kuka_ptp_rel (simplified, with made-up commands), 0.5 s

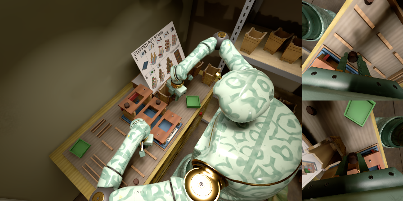R joints 110 41 -105 124 121 -95 32, 402 -151 957, 2 0 -100, -98 22 -2, 28. L joints 88 48 -92 127 110 -105 52, 382 179 895, 0 0 -100, 87 49 1, 28. Torso joints 296. Base. Camera 148 371 1739, 37 -44 -82, -79 -61 -3

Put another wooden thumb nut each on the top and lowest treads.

R: PTP_REL {A1 -3.06, A2 -8.26, A3 10.75, A4 -17.67, A5 11.42, A6 -14.15, A7 -51.77}
R: GRIP(0.0)
L: PTP_REL {A1 9.78, A2 -10.45, A3 -5.44, A4 0.35, A5 4.72, A6 3.15, A7 56.50}
L: GRIP(0.0)
